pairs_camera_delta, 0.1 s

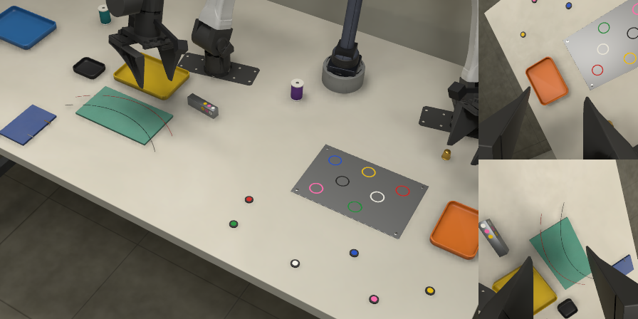R -177 -171 1496, -15 83 53, -72 28 -64, 75. L 417 -19 1306, -27 87 40, -31 -48 82, 75. Camera 1103, -1 -69 -72

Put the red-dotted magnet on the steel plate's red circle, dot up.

R: position x=+17 y=+17 z=-9 rotation rx=+0.2 ry=-10.7 rz=-6.8 | L: position x=+0 y=+0 z=+0
